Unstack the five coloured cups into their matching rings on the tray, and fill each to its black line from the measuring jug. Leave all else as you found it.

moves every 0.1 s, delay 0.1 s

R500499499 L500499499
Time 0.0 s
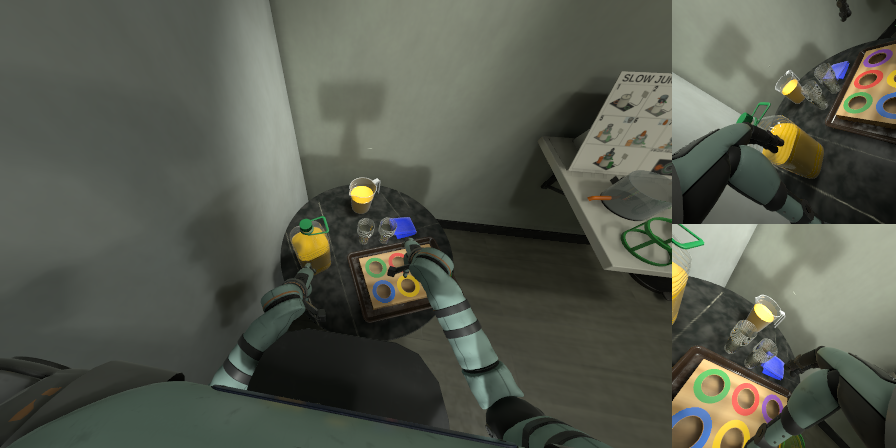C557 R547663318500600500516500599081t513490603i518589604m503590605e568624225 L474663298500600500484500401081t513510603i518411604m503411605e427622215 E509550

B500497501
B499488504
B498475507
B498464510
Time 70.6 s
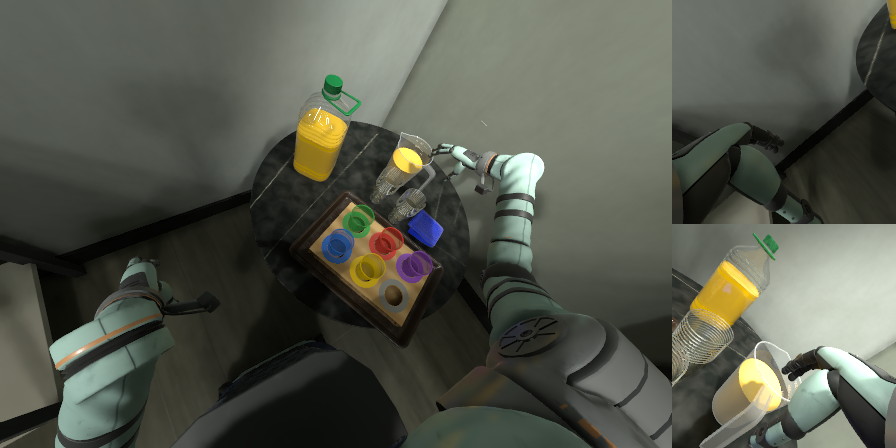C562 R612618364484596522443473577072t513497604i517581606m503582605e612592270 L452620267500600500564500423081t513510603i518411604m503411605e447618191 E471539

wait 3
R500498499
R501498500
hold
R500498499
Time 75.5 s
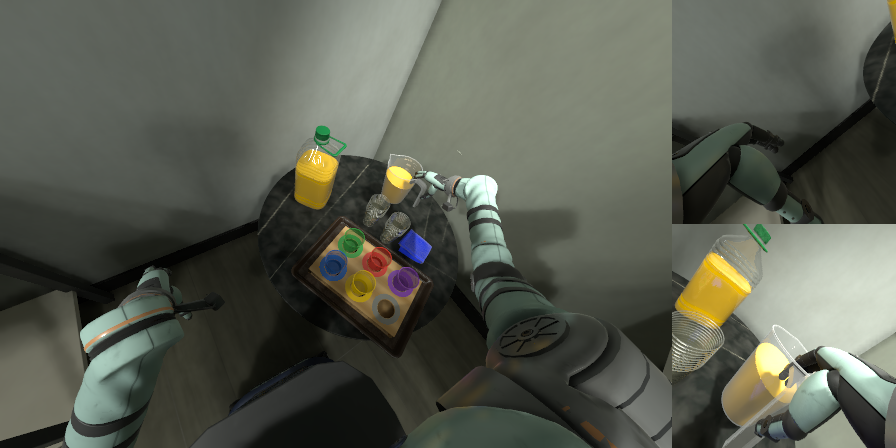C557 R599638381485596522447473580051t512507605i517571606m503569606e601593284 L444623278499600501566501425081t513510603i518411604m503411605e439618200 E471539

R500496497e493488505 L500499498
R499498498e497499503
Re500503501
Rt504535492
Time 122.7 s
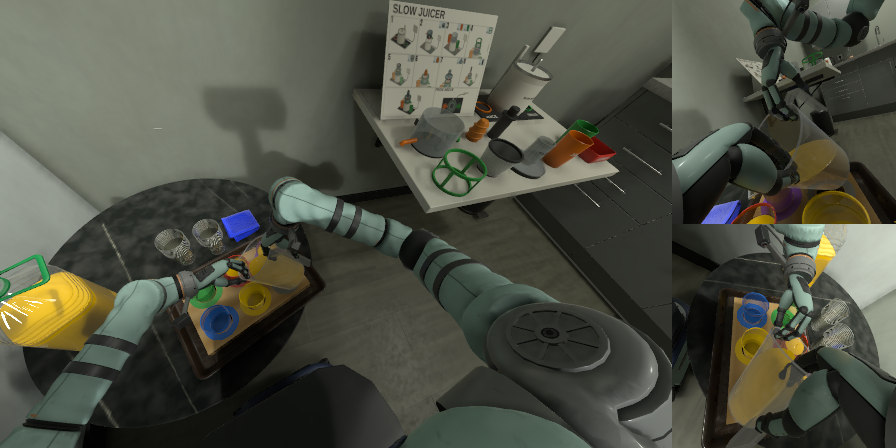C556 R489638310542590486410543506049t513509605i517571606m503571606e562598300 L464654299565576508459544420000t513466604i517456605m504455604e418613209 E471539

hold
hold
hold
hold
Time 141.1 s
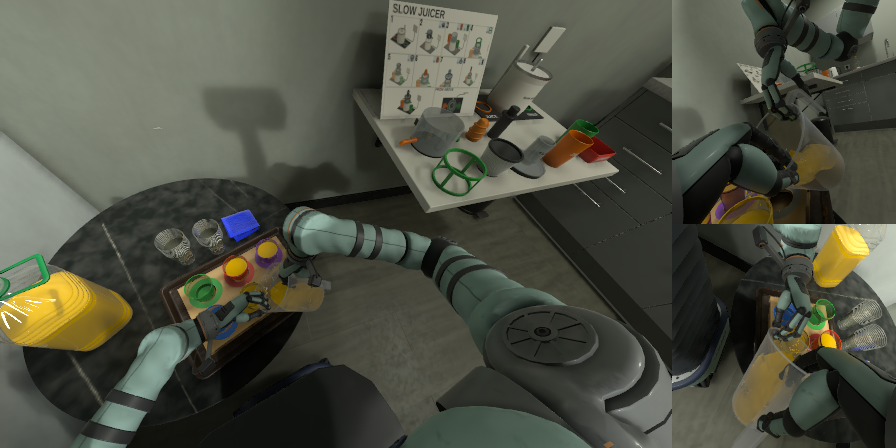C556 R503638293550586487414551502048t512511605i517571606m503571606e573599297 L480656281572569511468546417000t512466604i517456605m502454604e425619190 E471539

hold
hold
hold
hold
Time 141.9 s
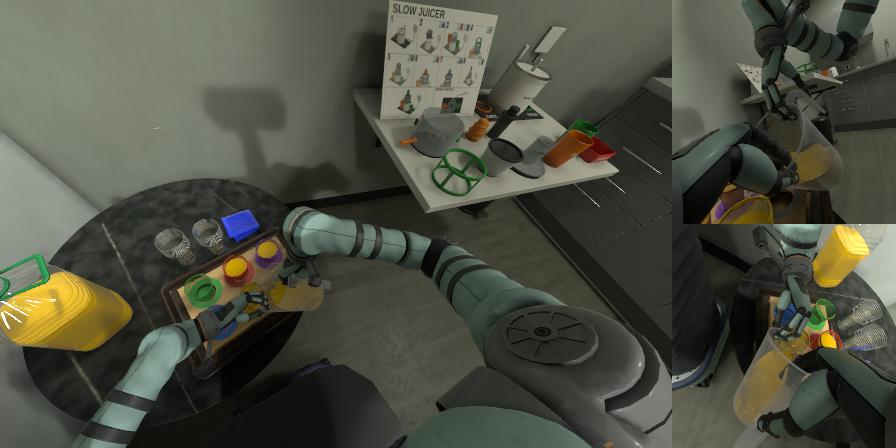C556 R503638293550586487414551502048t512511605i517571606m503571606e573599297 L480656281572569511468546417000t512466604i517456605m502454604e425619190 E471539

hold
hold
hold
hold
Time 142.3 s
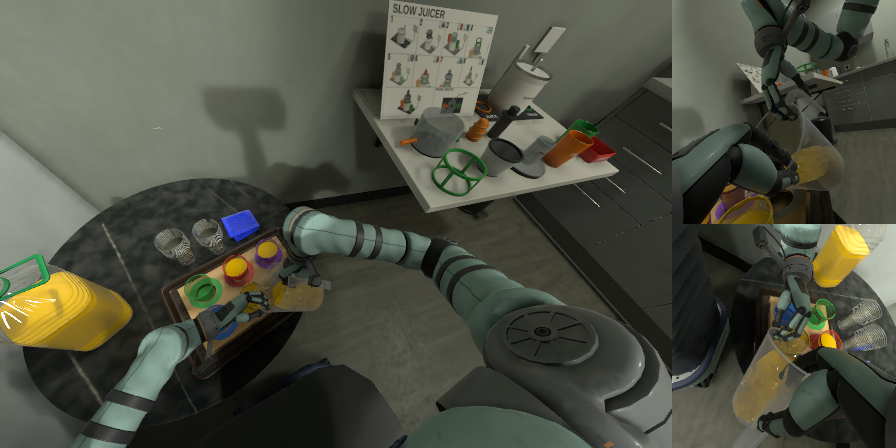C556 R503638293550586487414551502048t512511605i517571606m503571606e573599297 L480656281572569511468546417000t512466604i517456605m502454604e425619190 E471539

R497496497 L499497498
R495494495500500501500t505530493i501490500 L497495496500500501500
R491493493500499501500 L493494492
R488493490 L490494489500499500500
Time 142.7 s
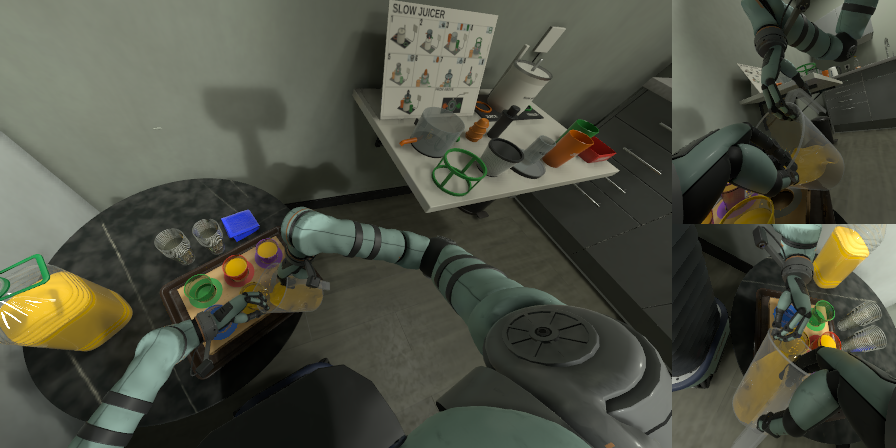C556 R502637292550586487414551502048t512511605i517571606m503571606e572599298 L479656280571569511468546417000t512466604i517456605m502454604e424618189 E471539

R485493488500499501500e481502501 L487494487500498500500e490494487
R483493486500498501500e479503500 L485493485
R481493485501498502500e478502501 L484493484500499500500
R481493485501498502500e477501501 L483493484500498500500
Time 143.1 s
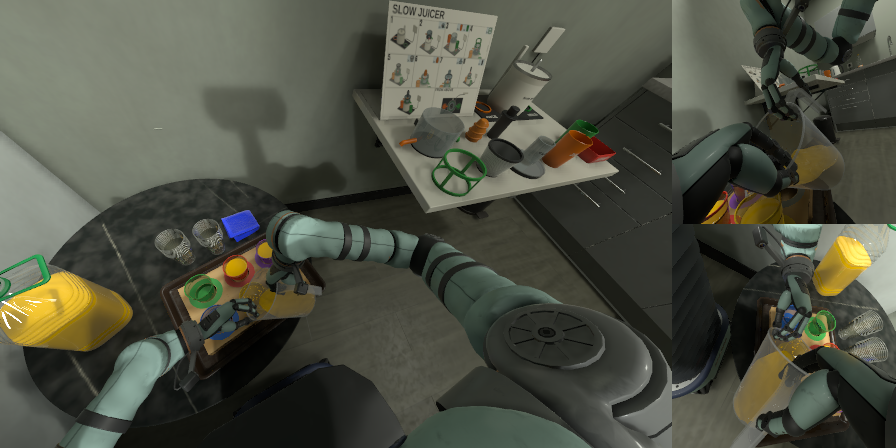C556 R496635288550586488414551500048t513511605i518571606m503571606e565600299 L473654275571570513469546417000t512466604i517456605m502454604e420616183 E471539

R481492485e477501500 L484493484500498501500
R482493486500499502500e478501499 L484493484
R485494487500499502500e481501498 L486494486500499500500
R487495489500499502500e483500498 L489495489500499500500
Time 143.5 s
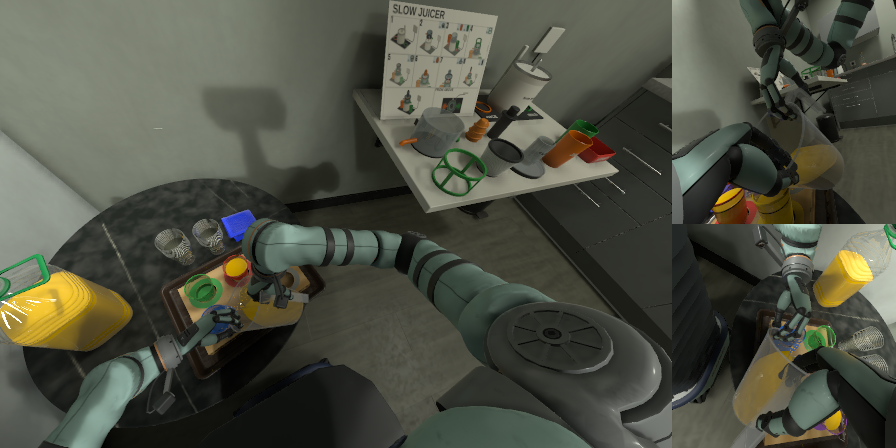C556 R488633282550586490413550498048t513511605i518571606m503571606e557600299 L465651268569571515471546416000t512466604i517456605m502454604e416613174 E471539

R490495492e486500498 L492496492
R494496495e490500498 L496497494500500500500
R497497497e494500498 L499497497
R499497499e496500499
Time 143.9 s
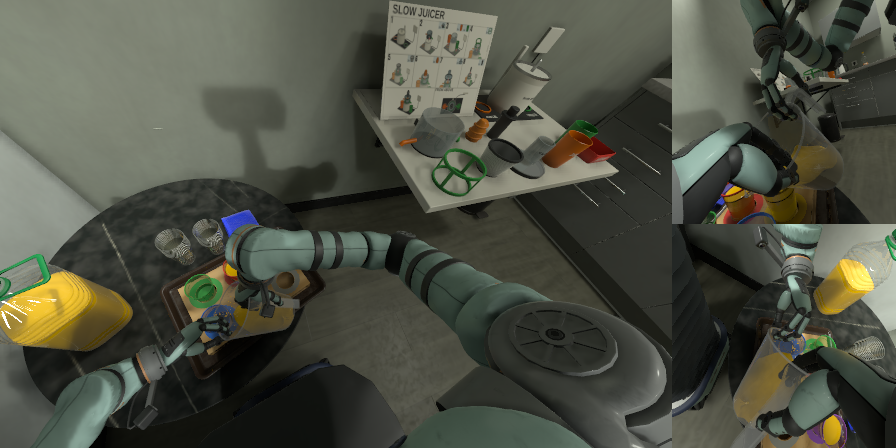C556 R484632278549586490413549496048t513511605i518571606m503571606e552600299 L461651265569571516472546416000t512466604i517456605m502454604e415611170 E471539

Re497500499 L502498500500500500500
hold
hold
hold
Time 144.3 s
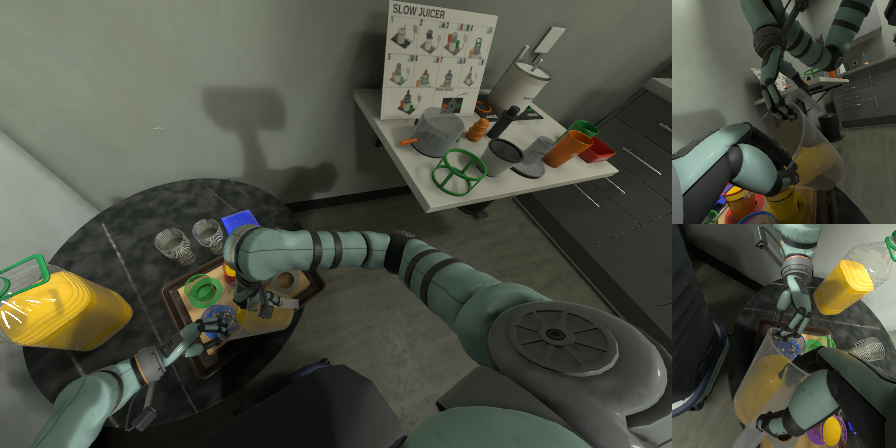C556 R483632278549586490413549496048t513511605i518571606m503571606e551600299 L461650264569571516472546416000t512466604i517456605m502454604e415611170 E471539

hold
hold
hold
hold
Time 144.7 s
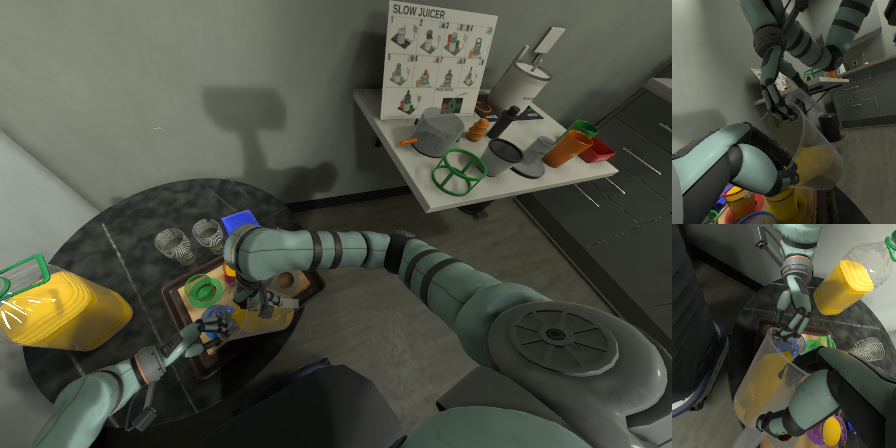C556 R483632278549586490413549496048t513511605i518571606m503571606e551600299 L461650264569571516472546416000t512466604i517456605m502454604e415611170 E471539

hold
R500495499501500501500t503530492 L501496499
R499492499501500500500 L501494499500500499500
R499493500500500499500 L501495500500500498500
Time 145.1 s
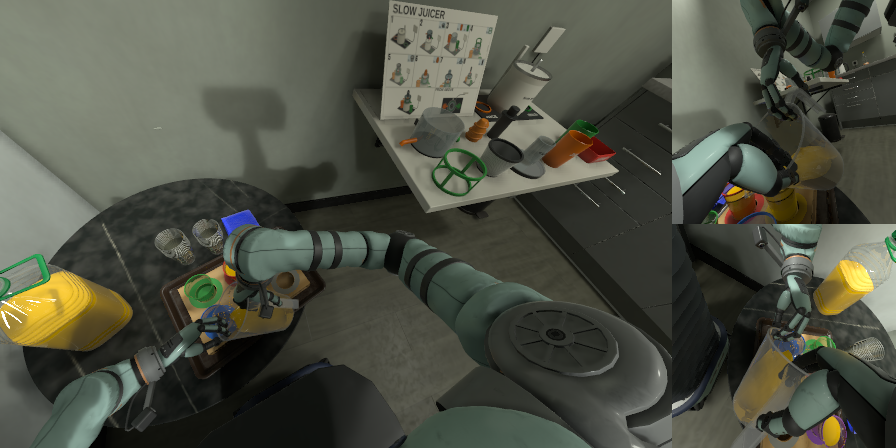C556 R483632278549586491413549497048t513511605i518571606m503571606e551600299 L461650264569571516472546416000t512466604i517456605m502454604e414611170 E471539

R498496500500500499500 L501498500500500498500
R497497500500500498500 L501500500500500497500
R497497499500500498500 L501500500500500497500
R497496499501500497500 L501500500500500497500
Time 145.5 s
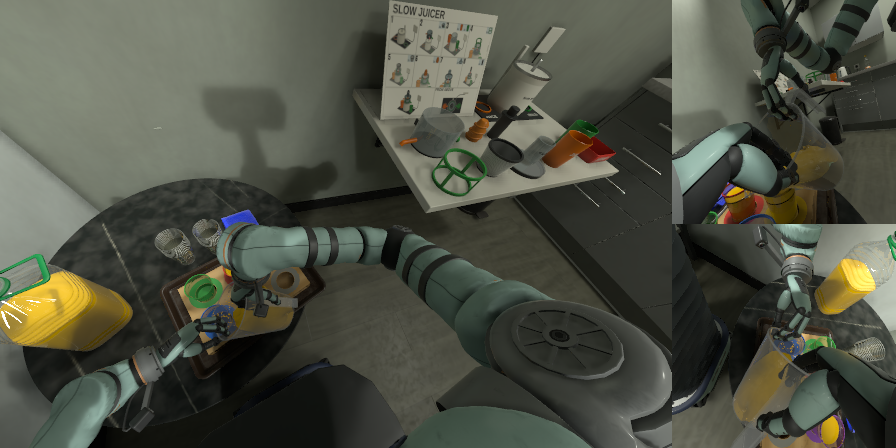C556 R482631278552585491415552496048t513511605i518571606m503571606e549597301 L461649264571568516474547415000t512466604i517456605m502454604e415611170 E471539

R497496500501501497500 L501500500500500496500
R496497500500501497500 L500501500500501495500
R495497500500500496500 L500501500500501495500
R495497500500500496500 L501502500500500495500t503473486
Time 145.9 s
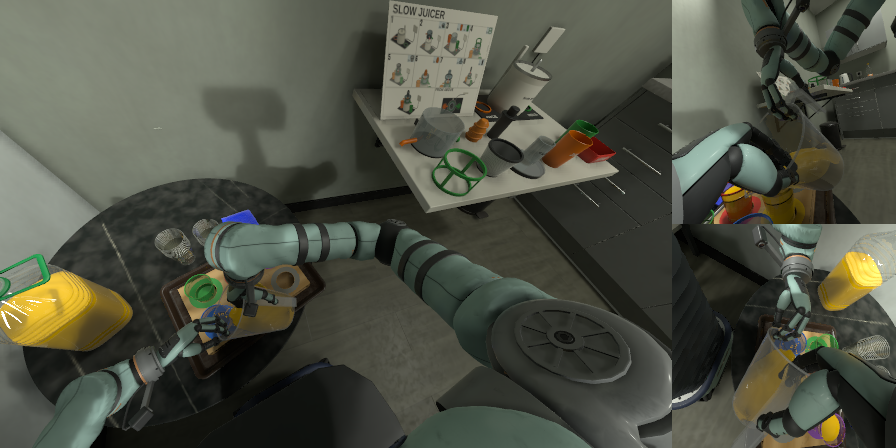C556 R481630278557582491418557497048t513511605i518571606m503571606e545595303 L460650265575564516477548416000t512466604i517456605m502454604e417612170 E471539

R495497499500500496500e486495499 L501502500500500495500
R495498499501500496500e486495499 L500502500500500496500
R496499500501500496500e486495500 L500502500501500496500
R496499500500501497500e487496500 L501502500500500495500
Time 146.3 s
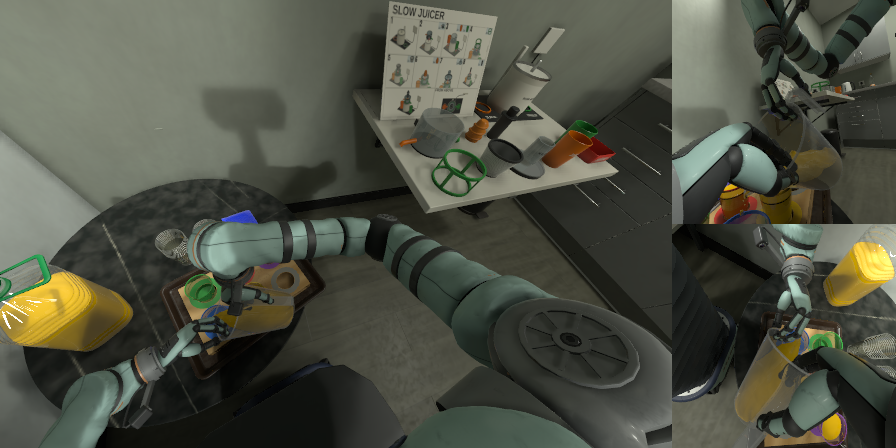C556 R479630278563577491422563496048t513511605i518571606m503571606e539592303 L460652265580558516480550416000t512466604i517456605m502454604e419614171 E471539

R495498500500501497500e488496499 L501502500500500496500
R496498500500500497500e488496498 L501502500500501497500
R497499499501500498500e489497498 L501502500500501496500
R497500499501500498500e491498498 L501501500500500497500
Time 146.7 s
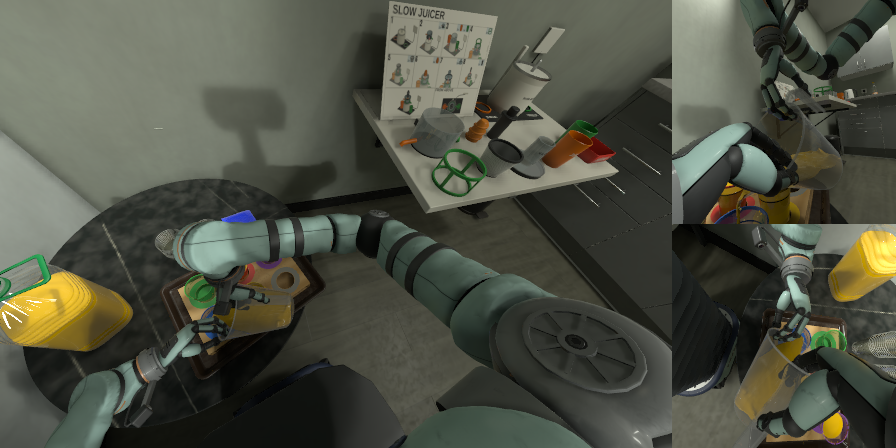C556 R477630279568573491427568496048t513511605i518571606m503571606e535590304 L460653265583553516484551416000t512466604i517456605m502454604e421615173 E471539

R497499500e492498498 L501501500500500498500
R498499500500500499500e494500498 L501501500
R499500499 L501501500500500499500
R500500499
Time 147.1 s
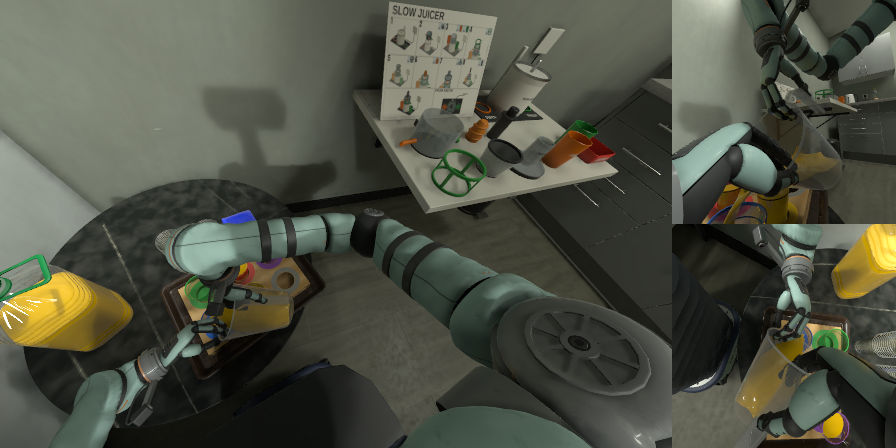C556 R476631279571570492429571497048t513511605i518571606m503571606e532589303 L459655265585550516486552416000t512466604i517456605m502454604e422616174 E471539

hold
L502498500
R500498500
hold
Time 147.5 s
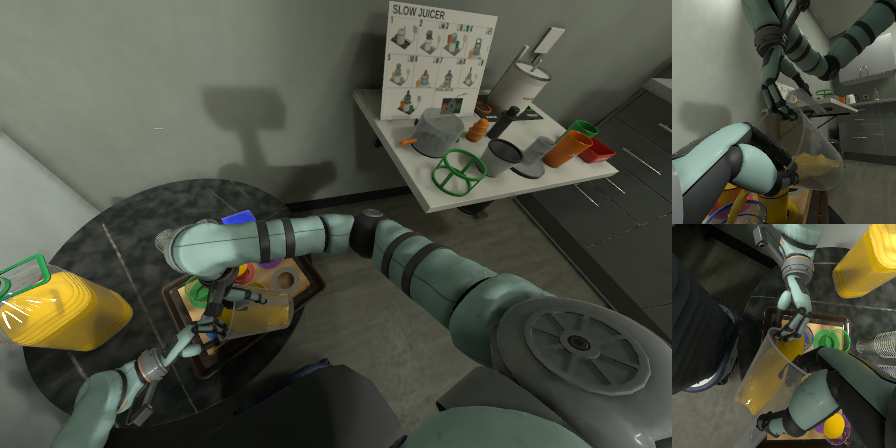C556 R476631278571570492429571497048t513511605i518571606m503571606e532590303 L459655265585549517486552416000t512466604i517456605m502454604e423616174 E471539

hold
hold
hold
hold
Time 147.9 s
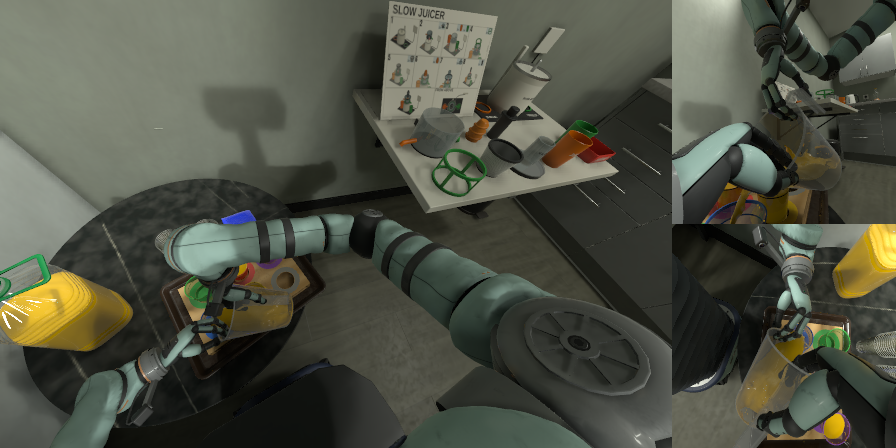C556 R476631279571570492429571497047t513512605i518571606m503571606e532590303 L459655265585549517486552416000t512466604i517456605m502454604e423616174 E471539

hold
hold
hold
hold
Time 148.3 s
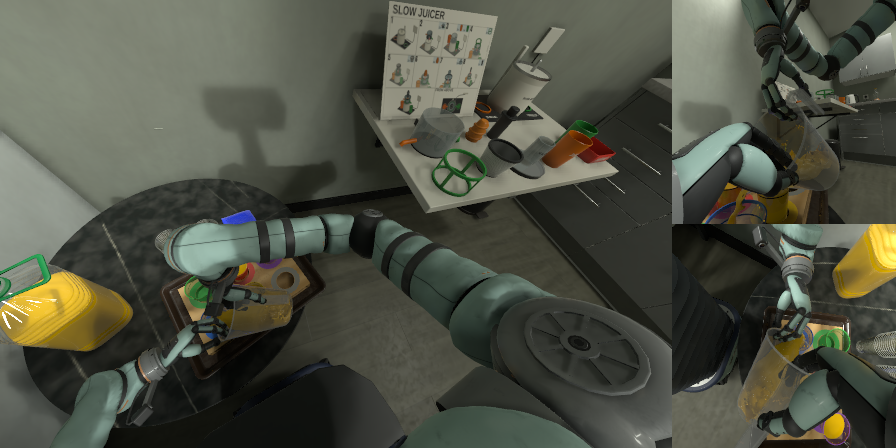C556 R476631279571570492429571496047t513512605i518571606m503571606e532590303 L459655265585549517486552416000t511466604i517456605m502454604e423616174 E471539

hold
Rt503528493i500490499
hold
hold
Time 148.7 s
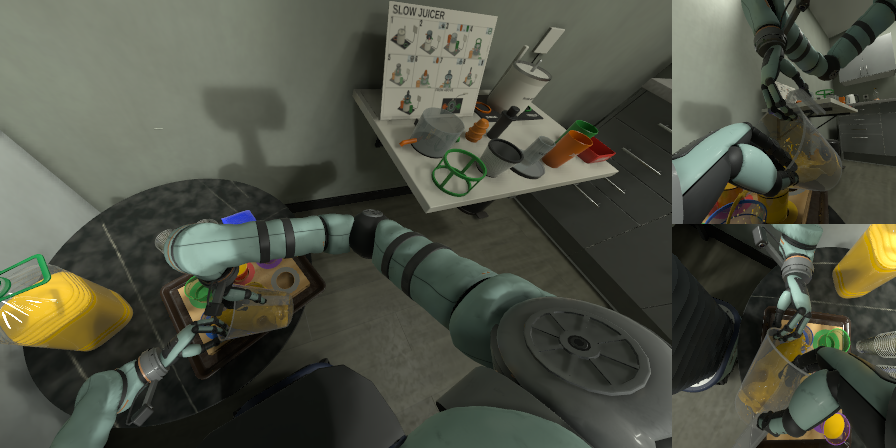C556 R476631279571570492429571496047t513512605i518571606m503572606e532590303 L459655265585549517486552416000t511466604i517456605m502454604e423616174 E471539

hold
hold
hold
hold
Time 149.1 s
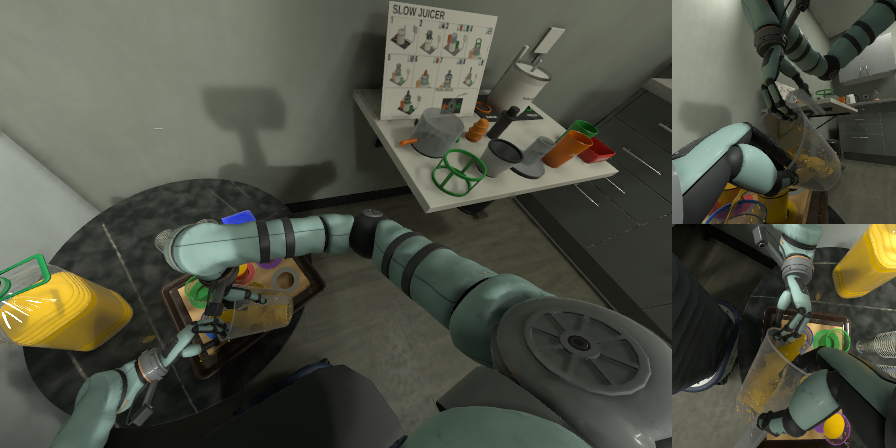C556 R476631279571570492429571496047t513512605i518571606m503572606e532590303 L459655265585549517486552416000t511466604i517456605m502454604e423616174 E471539

hold
hold
Lt505473486
hold
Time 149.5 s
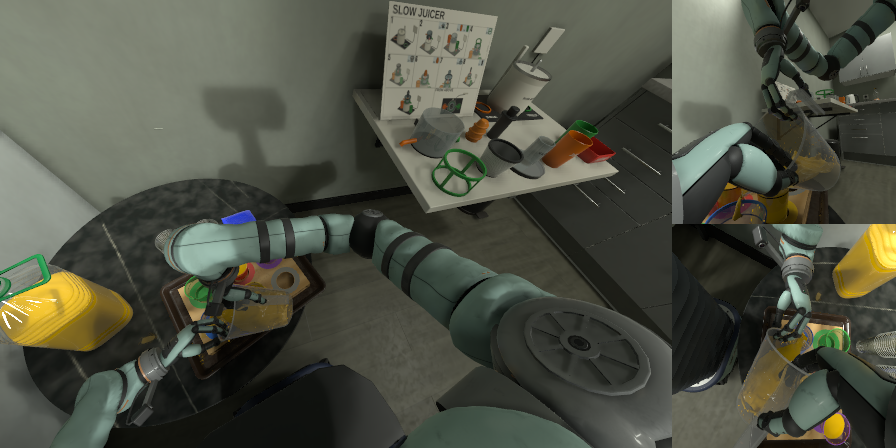C556 R476631279571570492429571496047t513512605i518571606m503572606e532590303 L459655265585549517486552416000t511466604i517456605m502454604e423616174 E471539

hold
hold
hold
hold
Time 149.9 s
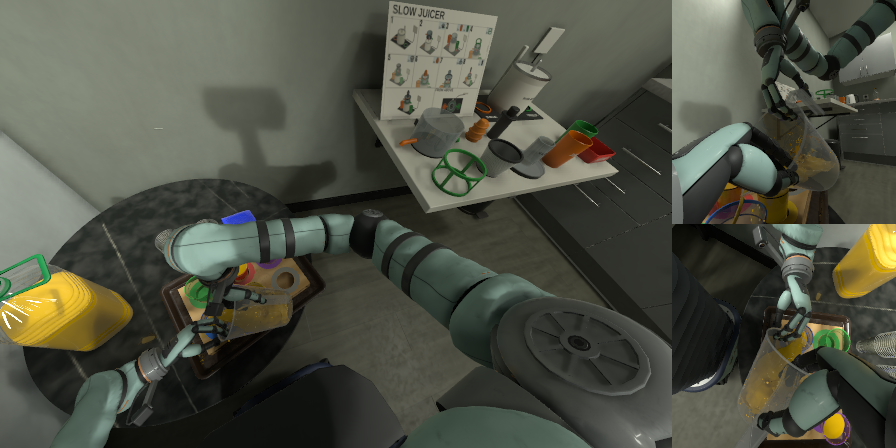C556 R476631279571570492429571496047t513512605i518571606m503572606e532590303 L459655265585549517486552416000t512466604i517456605m502454604e423616174 E471539

Lt505471485i499518491m502509496
hold
hold
hold
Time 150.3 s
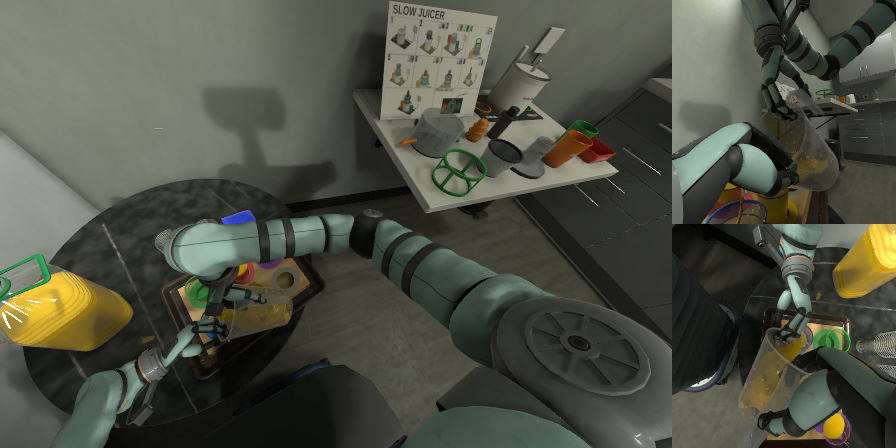C556 R476631279571570492429571496047t513512605i518571606m503572606e532590303 L459655265585549517486552416000t512466604i517456605m504455604e423616174 E471539

hold
hold
hold
hold
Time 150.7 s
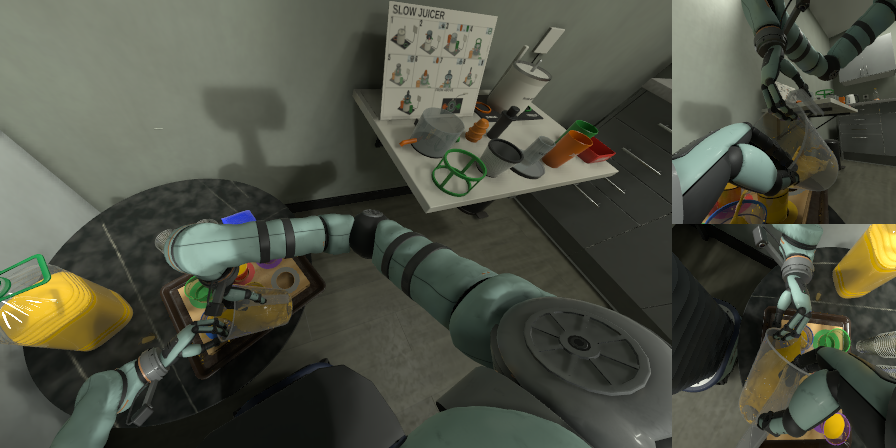C556 R476631279571570492429571496047t513512605i518571606m503572606e532590303 L459655265585549516486552416000t512466604i517456605m505455604e423616174 E471539

hold
hold
hold
hold
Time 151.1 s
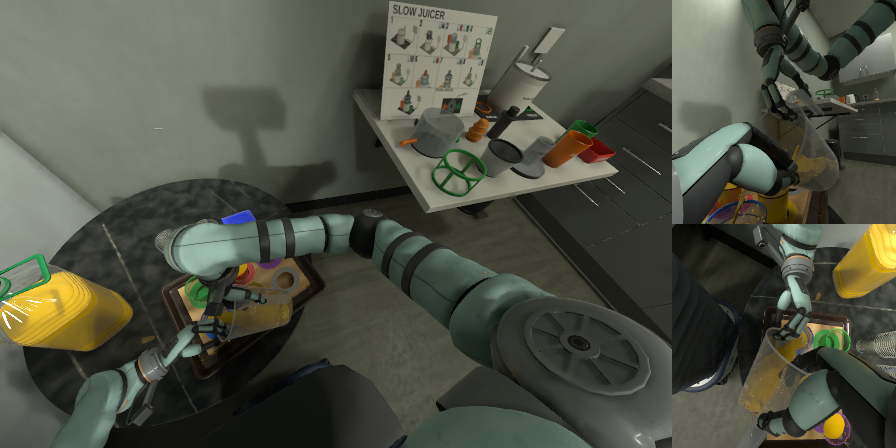C556 R476631279571570492429571496047t513512605i518571606m503572606e532590303 L459655265585549516486552416000t512467604i517456605m505455604e423616174 E471539

hold
hold
hold
hold
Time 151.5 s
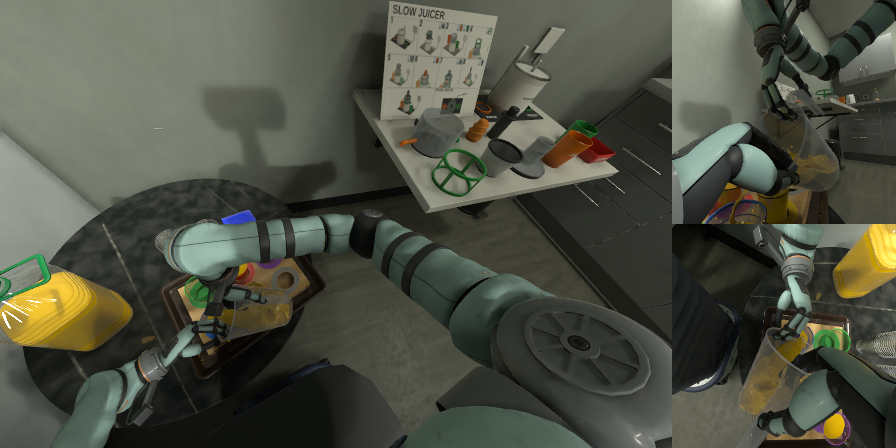C556 R476631279571570492429571496047t513512605i518571606m503572606e532590303 L459655265585549516486552416000t512467604i517456605m505455604e423616174 E471539

hold
hold
hold
R499497499500501500500
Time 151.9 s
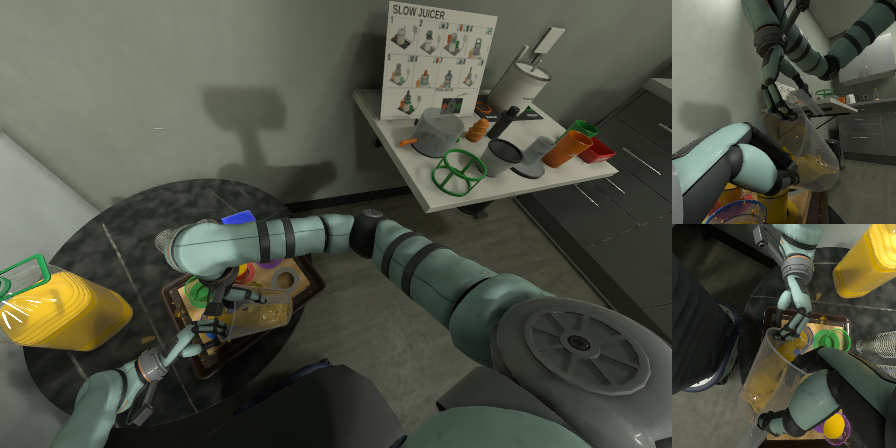C556 R476631279571570492429571496047t513512605i518571606m503572606e532590303 L459655265585549516486552416000t512467604i517456605m505455604e423616174 E471539

L501498500500501499500
R499497500
R500497500501500500500
hold
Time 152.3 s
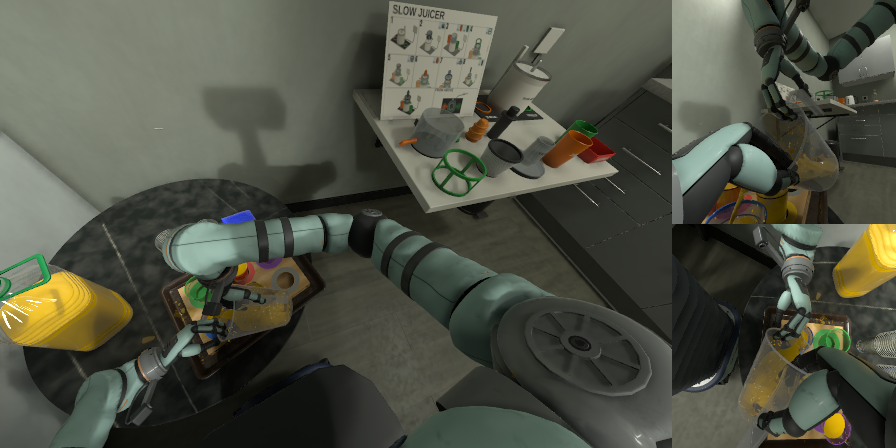C556 R476631279571570491430571497047t513512605i518571606m503572606e532589303 L459655265586549516486552416000t512467604i517456605m505455604e422616174 E471539

Lt506471484m499507496
hold
hold
hold
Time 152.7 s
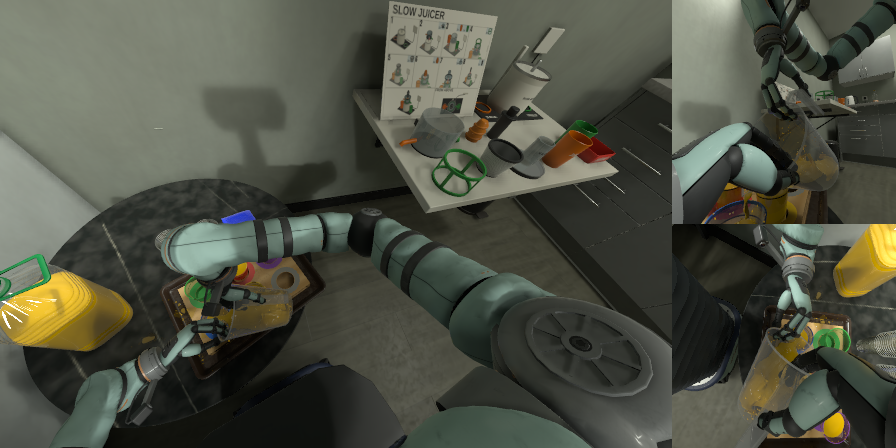C556 R476631279572569492430572497047t513513605i518571606m503572606e531589303 L459655265586549516486552416000t512466604i517456605m504455604e422616174 E471539

hold
hold
hold
hold
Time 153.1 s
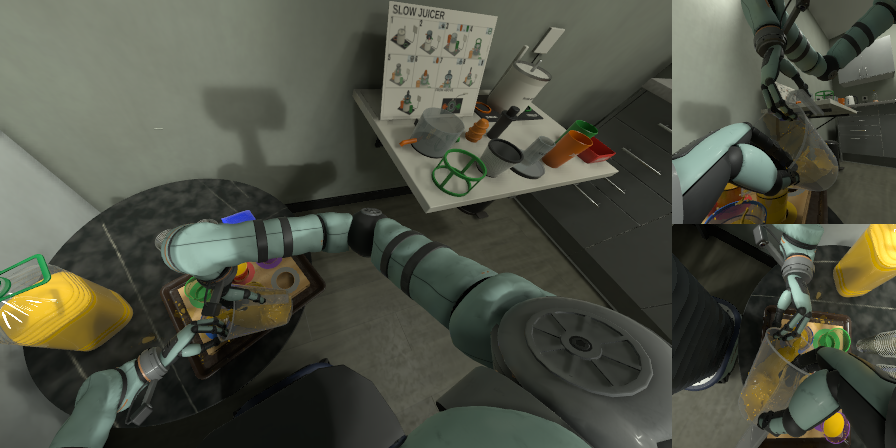C556 R476631279572569492430572497047t513513605i518571606m503572606e531589303 L459655265586549516486552416000t512466604i517456605m504455604e422616174 E471539

hold
hold
hold
hold
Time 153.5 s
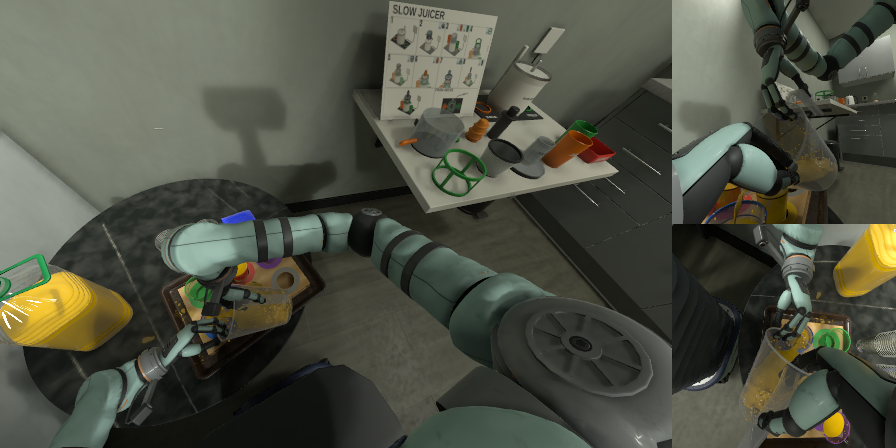C556 R476631279572569492430572497047t513513605i518571606m503572606e531589303 L459655265586549516486552416000t512466604i517456605m504455604e422616174 E471539

hold
hold
hold
hold
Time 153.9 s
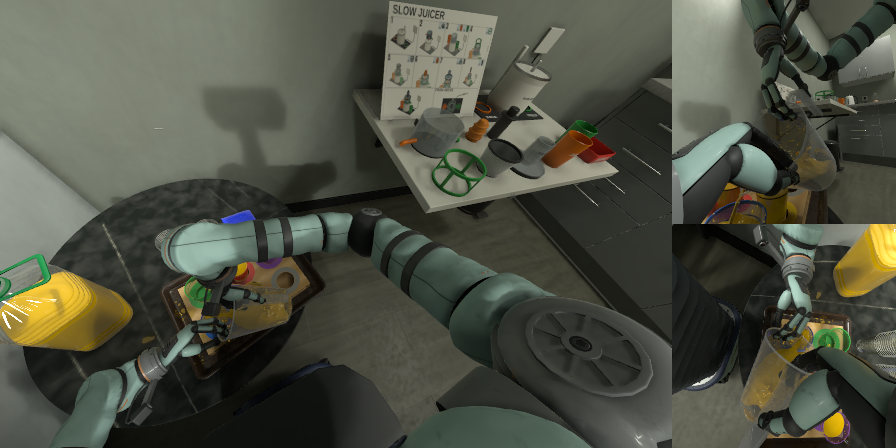C556 R476631279572569492430572497047t513513605i518571606m503572607e531589303 L459655265586549516486552416000t512466604i517456605m504455604e422616174 E471539

hold
hold
Rm500485496
R502497499500500503500 L502497499500500501500
